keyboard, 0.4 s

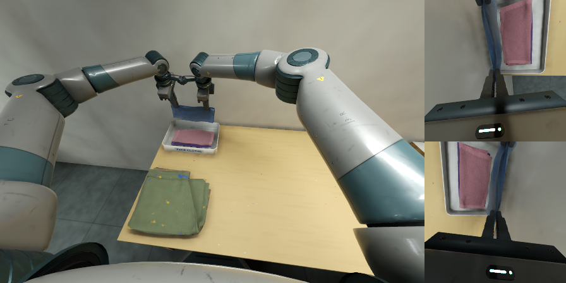R -31 451 653, 3 94 34, 10 -34 94, 7. L -202 451 672, 4 94 33, -11 34 -94, 5. Base. Head 5 48. Camera 1472, 0 75 66, 100 0 0

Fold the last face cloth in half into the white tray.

R> d1 r1 x1 L> a1 s1
